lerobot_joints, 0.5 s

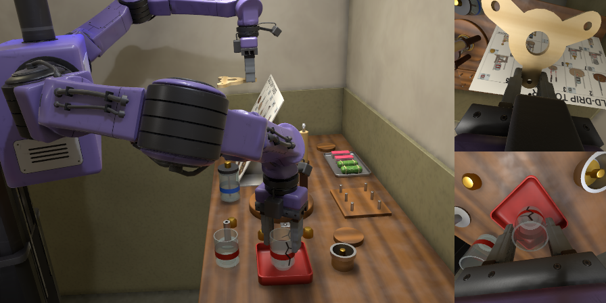R joints 96 58 60 109 62 78 -13, 458 -262 67, 0 0 -100, 67 -74 0, 51. L joints 127 34 49 75 93 99 -21, 591 255 313, 0 0 -100, 31 95 0, 29. Torso joints 756. Camera 173 -906 541, 25 90 -36, 95 -29 -7
{"right_j1.pos": 95.9, "right_j2.pos": 58.5, "right_j3.pos": 60.4, "right_j4.pos": 109.2, "right_j5.pos": 62.4, "right_j6.pos": 77.8, "right_j7.pos": -12.8, "right_grip.pos": 54, "left_j1.pos": 126.8, "left_j2.pos": 33.9, "left_j3.pos": 49.4, "left_j4.pos": 74.8, "left_j5.pos": 93.2, "left_j6.pos": 99.4, "left_j7.pos": -20.8, "left_grip.pos": 31, "t1.pos": 756.3}

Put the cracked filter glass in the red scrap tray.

{"right_j1.pos": 96.4, "right_j2.pos": 58.8, "right_j3.pos": 60.5, "right_j4.pos": 109.6, "right_j5.pos": 62.5, "right_j6.pos": 78.3, "right_j7.pos": -13.0, "right_grip.pos": 73, "left_j1.pos": 126.8, "left_j2.pos": 33.8, "left_j3.pos": 49.3, "left_j4.pos": 74.8, "left_j5.pos": 93.2, "left_j6.pos": 99.5, "left_j7.pos": -20.8, "left_grip.pos": 16, "t1.pos": 756.3}
